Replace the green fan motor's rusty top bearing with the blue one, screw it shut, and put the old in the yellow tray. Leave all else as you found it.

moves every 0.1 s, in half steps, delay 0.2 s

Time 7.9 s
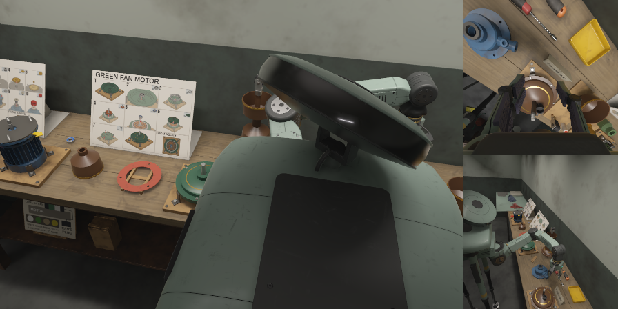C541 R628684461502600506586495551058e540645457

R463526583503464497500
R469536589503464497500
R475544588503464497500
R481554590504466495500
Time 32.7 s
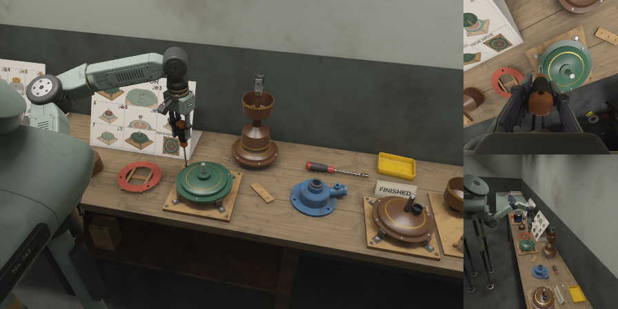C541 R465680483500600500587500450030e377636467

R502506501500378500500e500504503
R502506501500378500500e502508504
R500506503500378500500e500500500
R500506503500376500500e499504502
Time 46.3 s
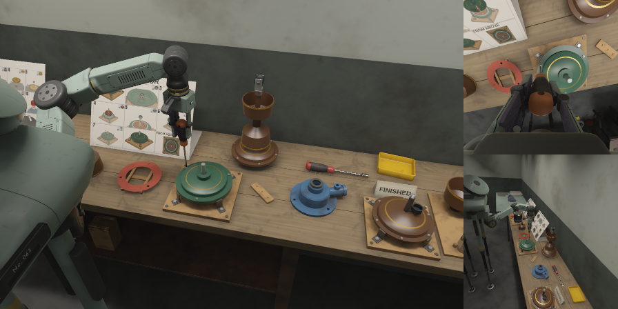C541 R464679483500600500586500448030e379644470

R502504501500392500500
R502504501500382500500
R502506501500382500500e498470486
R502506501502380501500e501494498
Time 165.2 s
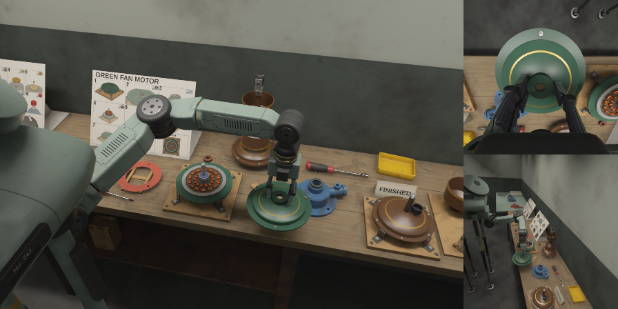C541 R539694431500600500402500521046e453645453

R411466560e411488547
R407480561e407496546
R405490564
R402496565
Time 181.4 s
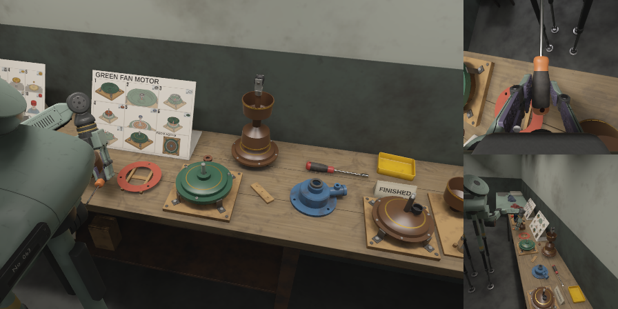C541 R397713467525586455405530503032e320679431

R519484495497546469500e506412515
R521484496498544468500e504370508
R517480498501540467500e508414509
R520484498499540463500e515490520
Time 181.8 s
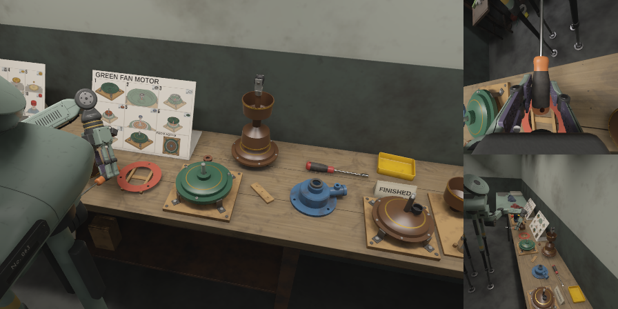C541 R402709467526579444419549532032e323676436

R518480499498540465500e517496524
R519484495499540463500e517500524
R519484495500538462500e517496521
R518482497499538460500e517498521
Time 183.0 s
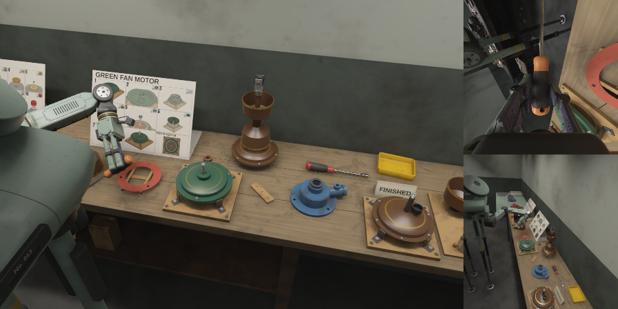C541 R414698464530553421523577560032e332670448

R520484498499526453500
R520480498499524453500
R518480497500524452500e520532516
R519484495499522450500e519518515
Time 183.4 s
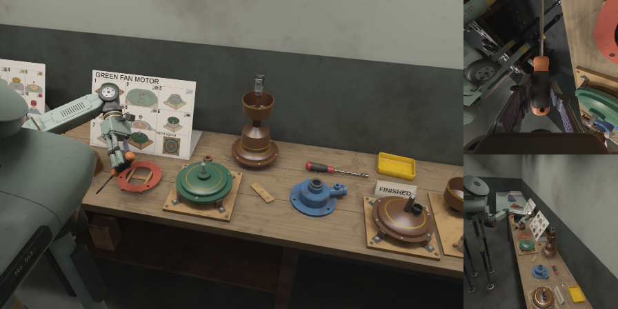C541 R418695464530543415558563552032e336676452

R519484495499520450500e518528512
R520484498500518449500e522552510
R520482498500516449500e525556510
R518484497500514452500e525550510
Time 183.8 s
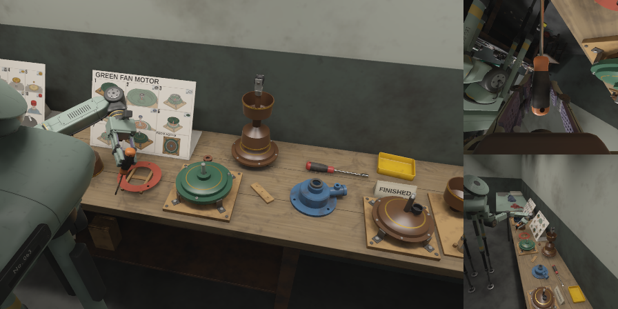C541 R422691463530532410583537541032e340683455

R515488497498512458500e524542509
R511498499499510466500
R508512499499506479500
R506516499500502490500
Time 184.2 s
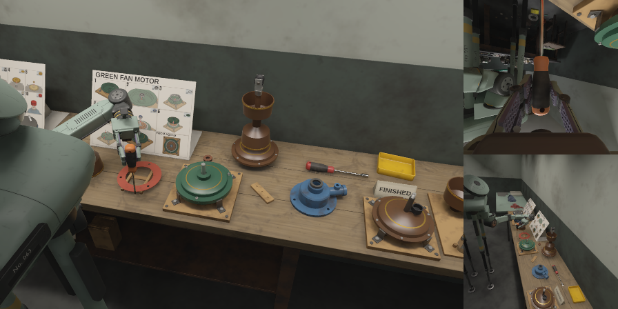C541 R426688462530522407594507532032e345693456

R503512500
R500506500
R498502499500500500500
hold
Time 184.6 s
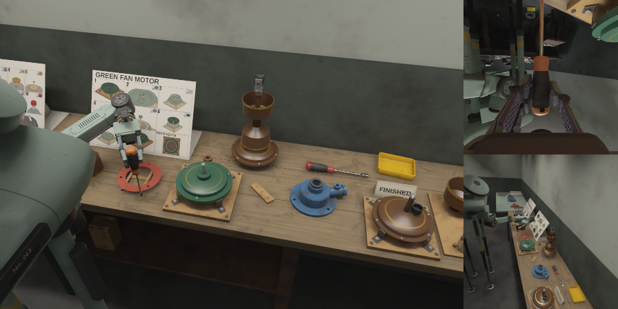C541 R427691462530520407595500530032e347698456

hold
hold
Re490470502
Re483444505
Re481426505
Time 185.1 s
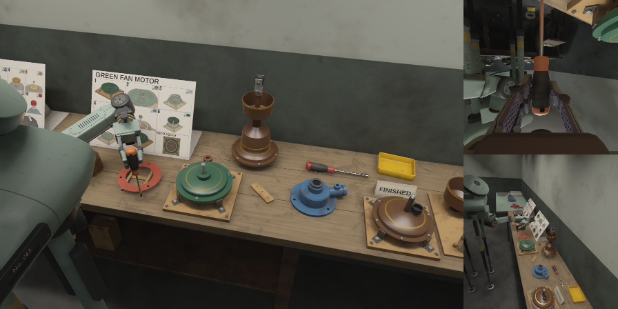C541 R426691462530520407595500530032e346698456

Re485430503
Re491426505
Re493428502
hold
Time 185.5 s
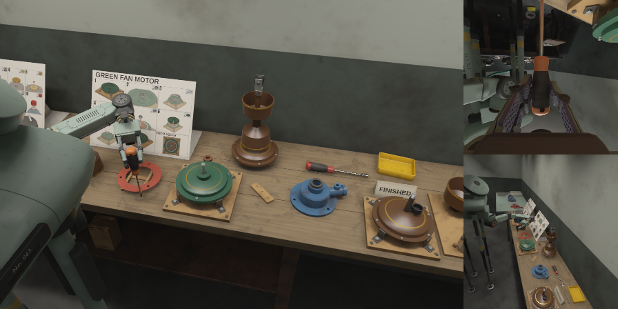C541 R426691462530520407595500530032e343686457

hold
Re500482503
hold
hold
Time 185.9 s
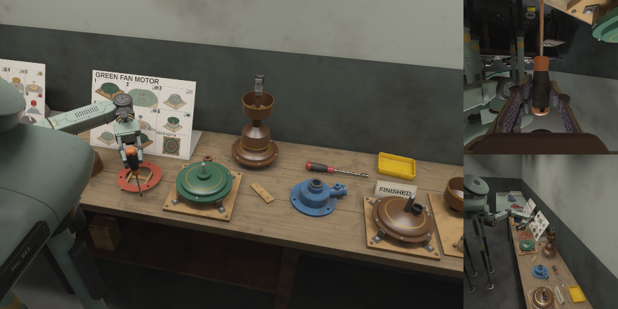C541 R426691462530520407595500530032e342676457

hold
R500510500
R500518500
R500522500
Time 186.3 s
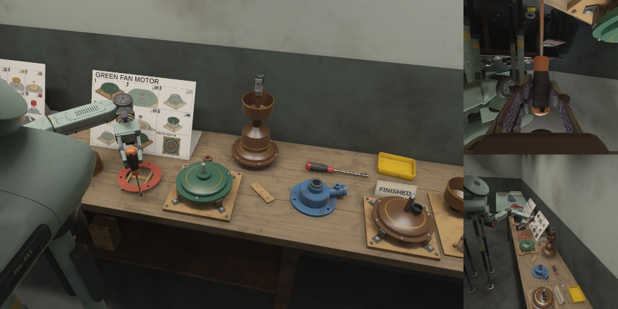C541 R426691462530520407595500530032e342674458

R500522500
R500520500
R502514501
R500508500
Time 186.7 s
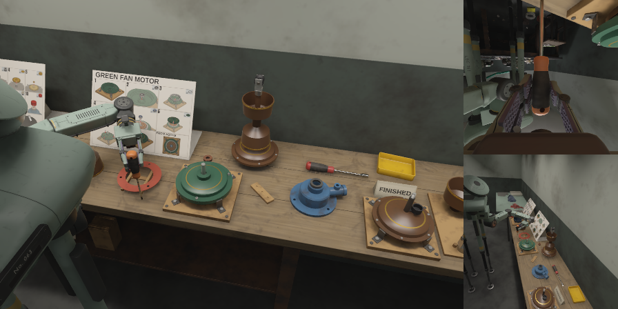C541 R426695462530520407595500530032e342677458

R500504500503500500500
R500504500509500502500
R500504500516500505500
R501504498527500508500e491456492
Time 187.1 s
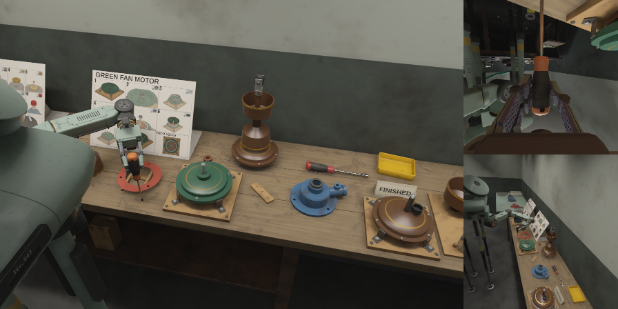C541 R426697462530520407595500530032e343678458

R501504498534500512500
R500504497538500513500
R500504497538500513500
R501504498538498513500
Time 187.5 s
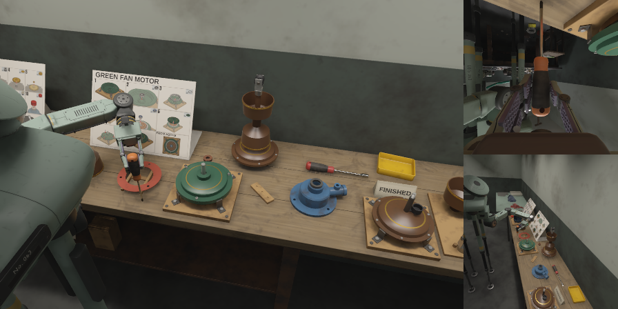C541 R427697462528535411595500530032e342671457

R501506498537498512500
R501506498537500512500
R501506498538500513500
R503506497538500513500e492444478
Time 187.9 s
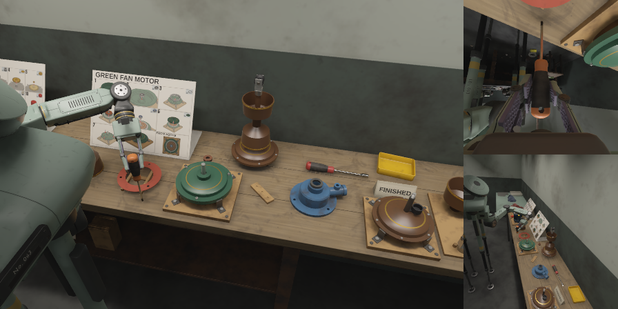C541 R427696461524559423595500530032e340661454

R501506496538500510500
R500506497538500510500
R500508497537498512500
R501508498537498512500
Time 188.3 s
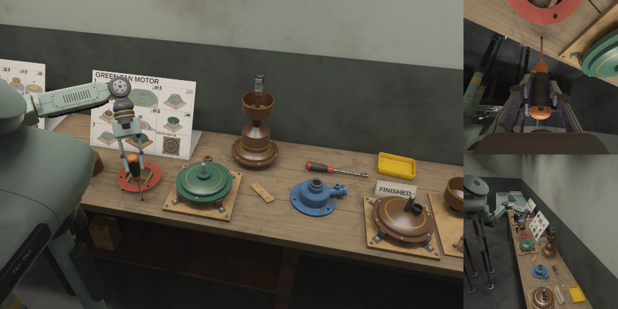C541 R427696460518579442595500530031e338650450

R501508496537500512500e495470481
R500510497537500512500e494488488
R500510497538500513500e497498495
R501510498538500513500e499504502
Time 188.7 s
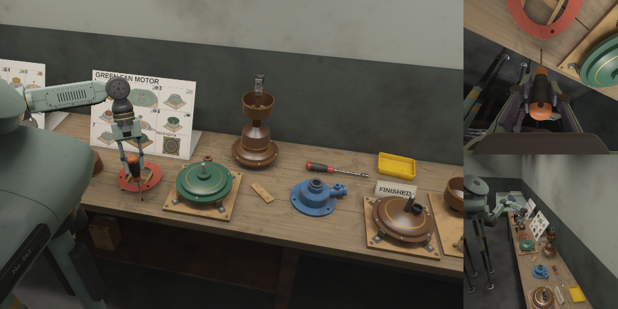C541 R427696460512592463595500530031e338642446

R501512498537500512500e501506506
R501512498531500509500e504508508
R500512497525500507490e502504504
R498512499516500505500
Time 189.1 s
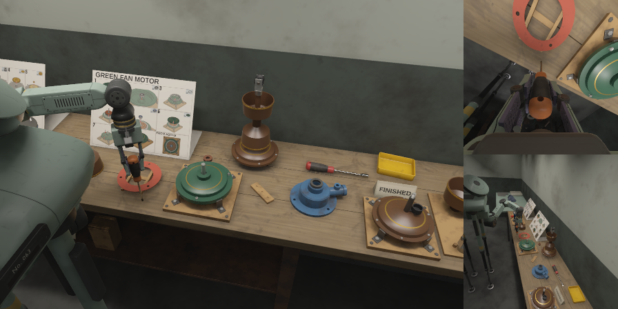C541 R427696459504599488595500530031e338641445

hold
R499510502
hold
hold
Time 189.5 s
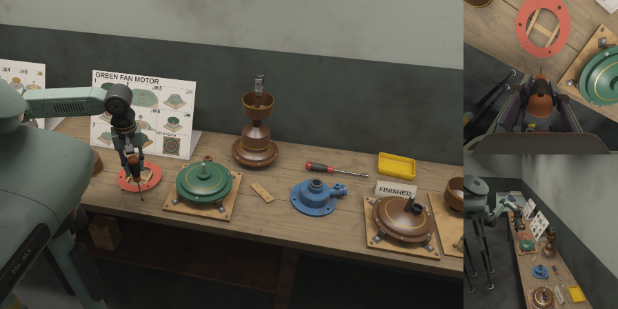C541 R428696459501600500595499530030e338641446

R500490500
R502470501500494500500
R511458509500462500500e515486507
R523460516500426500500e527482517
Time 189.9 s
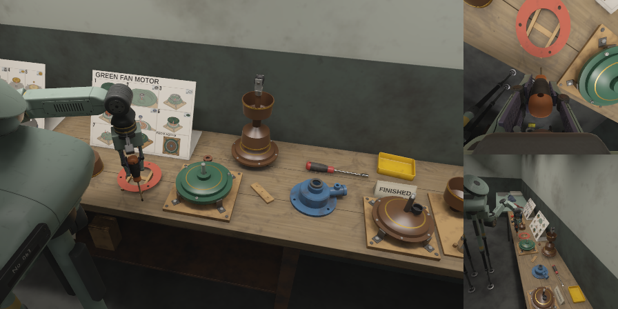C541 R428695459500600500595500530030e338641446

R535470523500400500500e537486527
R540476527500386500500e542490531
R541478528500378500500e542496534
R540480527500376500500e541492528
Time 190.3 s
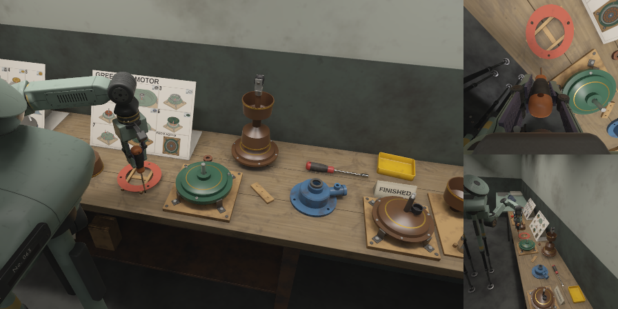C541 R432688462500600500573500568030e343637448

R540480527502376501500e541494528
R540480527503378500500e541490523
R541480528503378500500e541492523
R540480527501376498500e542498524
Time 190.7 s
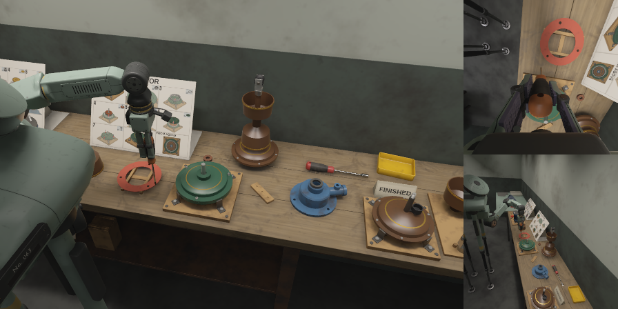C541 R440683467500600499494500600030e352636455

R538480526500378500500e541498523
R540480527500378500500e543490517
R541480528500376500500e545492518
R540480527503378500500e541490513
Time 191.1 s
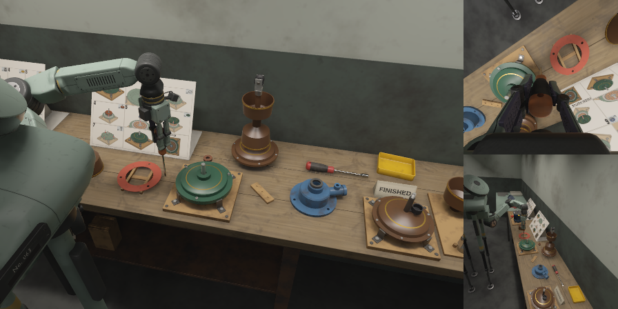C541 R448679473500600500420500560030e361635460

R540480527503376500500e542488511
R541478525503378500500e546496514
R538480523501390498500e541492510
R534484522500400500500e537500512
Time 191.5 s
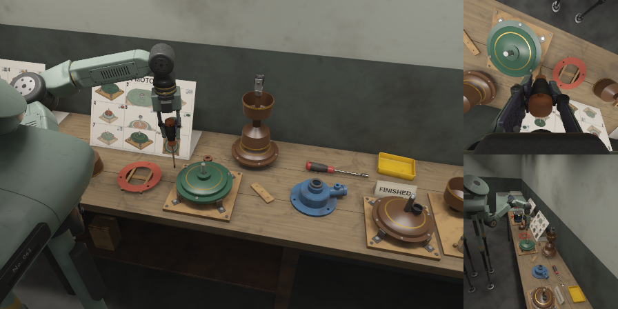C541 R457675479500600500403500476030e370633462

R525490517500420500500e528502510
R520498513501440498500
R509504508501468498500
R503506503
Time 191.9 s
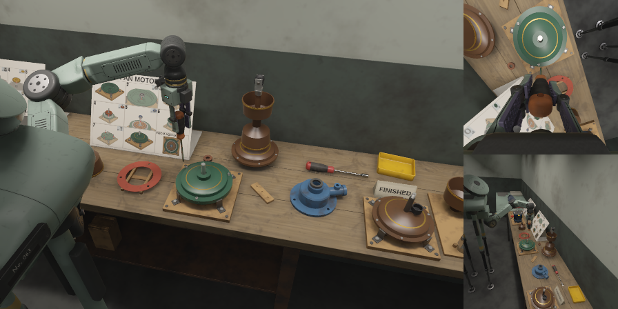C541 R464672483500600500442500418030e378632465

R500506500
hold
hold
hold
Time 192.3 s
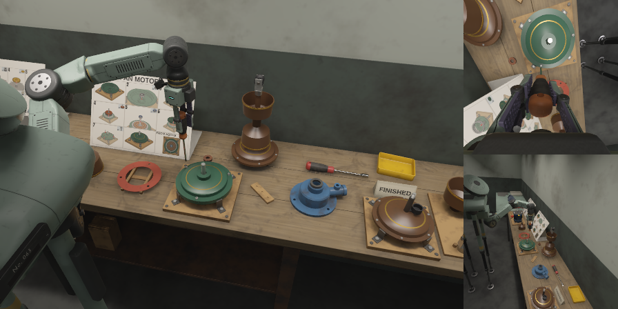C541 R465673484500600500455500411030e379632465

hold
R501514498
R501528498
R501530498
R500524500
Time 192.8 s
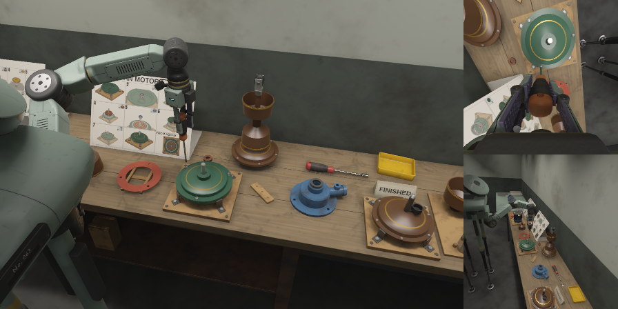C541 R465675484500600500454500411030e379632465

R500518500
R500514500500508500500
R498508499500548500500
R498506499500592500500
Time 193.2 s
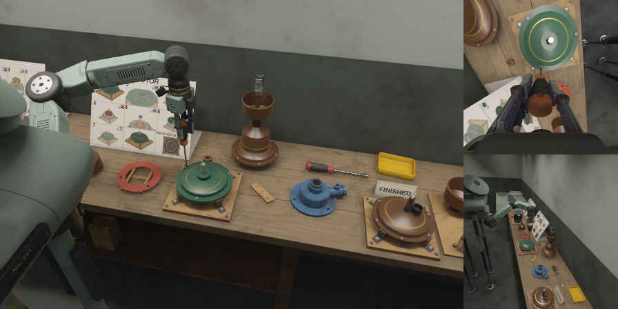C541 R465679484500600500454500411030e378634466

R498506499499616502500
R498506499499624502500e507548521
R497506500500622500500
R497506500500622500500e498516506
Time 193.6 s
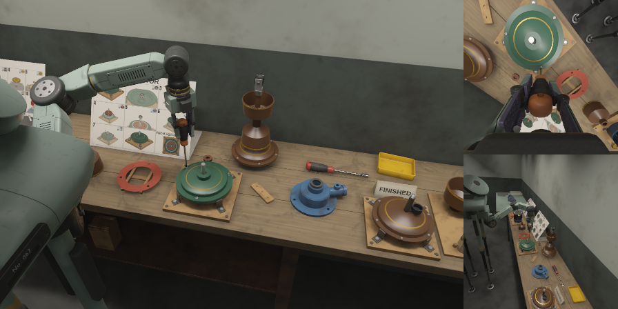C541 R465679483500600500410500456030e379639468

R497506500499620502500e497504500
R497504500499622502500e495494496
R496504502499622502500
R496504502499620502500e498496499
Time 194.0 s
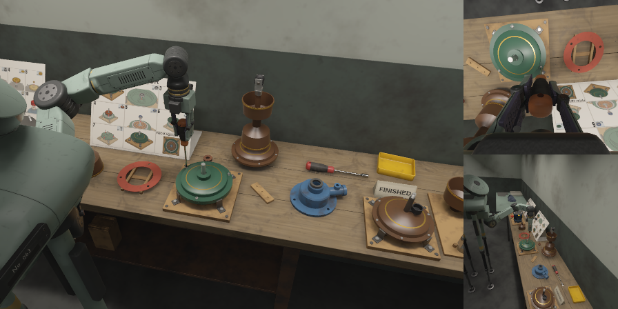C541 R465680483500600501409500540030e379643470

R497504503499620502500
R497504503499622502500e498498499
R497504503499620502500e500500500
R497504503500622500500e497494497
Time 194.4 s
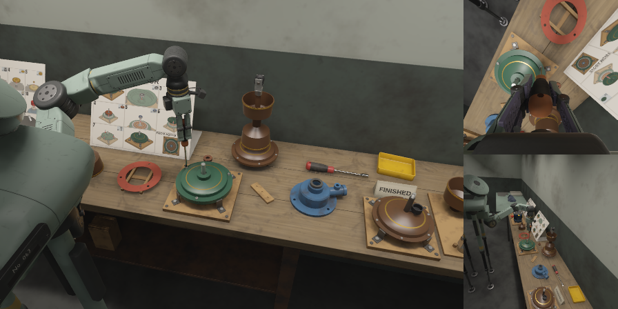C541 R464680484500600500471500596030e378644470

R499504504500622500500e500500500
R500502503502610501500
R500498503502554501500
R500492500502490501500
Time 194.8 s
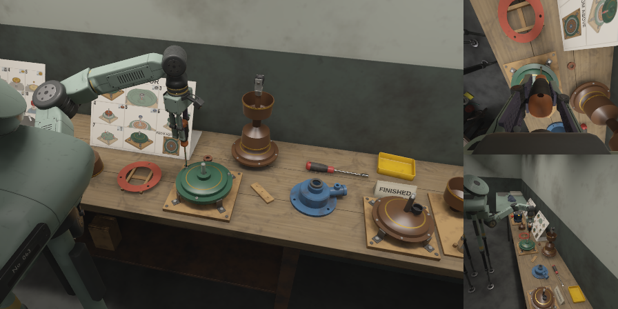C541 R464680484501600499553500585030e378643470

R500492500500434500500
R500494497502402501500
R498498499500386500500e494472488
R500498497501384498500
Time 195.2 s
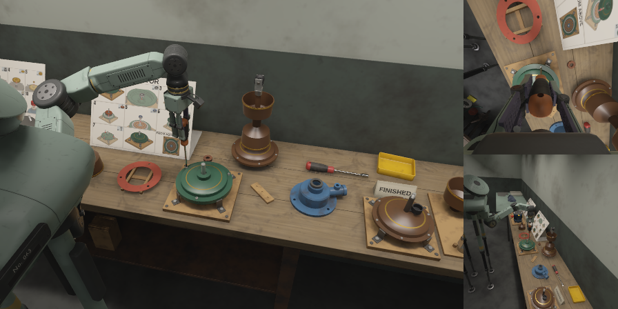C541 R464679484500600500541500591030e379642469

R501500498501386498500
R503500497500384500500e498472486
R501498498500382500500e501492496
R501498498500386500500e502508504
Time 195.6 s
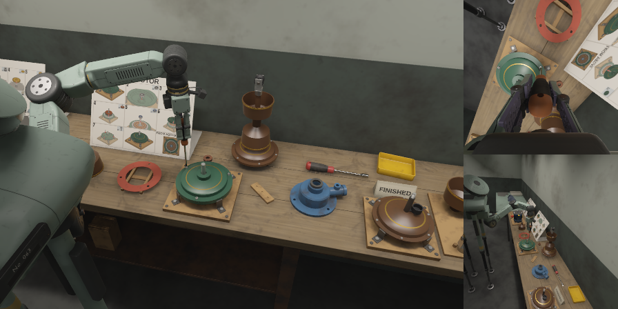C541 R464679484500600500460500592030e377636466

R503500500500384500500e503504503
R503500500500384500500e503502503
R503500500500384500500e503498500
R503500500500386500500e502500501
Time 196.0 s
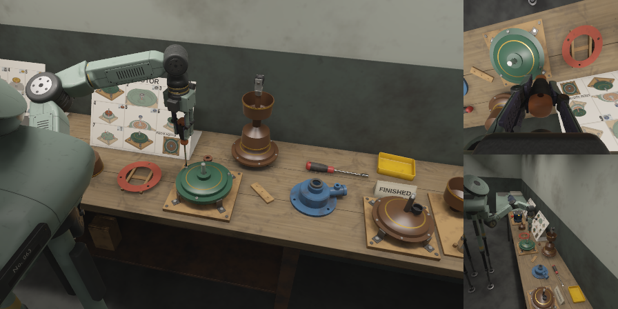C541 R465679483500600500405500532030e378635466

R502500501500384500500e501496498
R502500501500384500500e501494498
R502506501500390500500e500494497
R502510501500404500500e501512506
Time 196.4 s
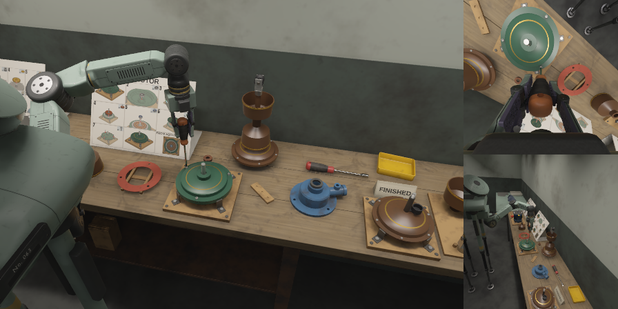C541 R465679484500600500412500452030e378634466

R500510500500482500500e504528514
R498504499500564500500e502536517
R498504499500610500500e500528513
R498504499500620500500
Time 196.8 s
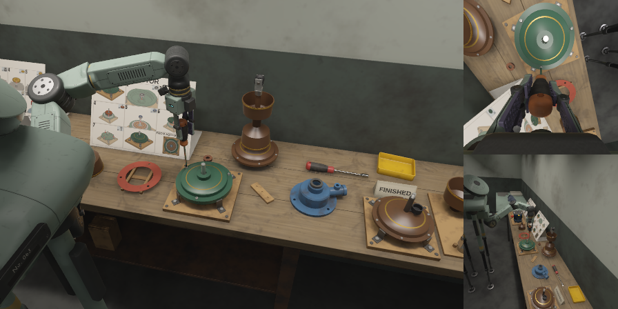C541 R465680484500600500436500423030e378636467

R498504499500620500500
R497504500499620502500
R497504500497618500500e501516506
R496504502497620500500e495496496
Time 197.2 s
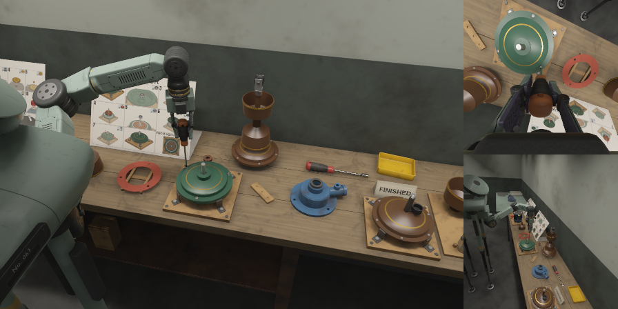C541 R465680483500600501400500494030e379642469

R497504500500618500500
R497504500500622500500e496500499
R497504503499620502500e499502502
R497504503499618502500e498498499
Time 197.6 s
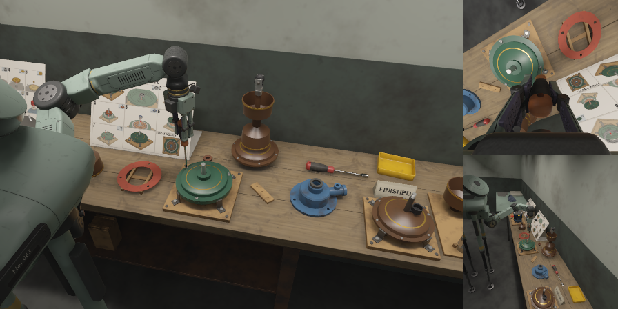C541 R464680483500600501429500571030e379644470

R497504503499620502500e500502500
R499504504499618502500e499506502
R499504504500620500500e500500500
R500504503500620500500
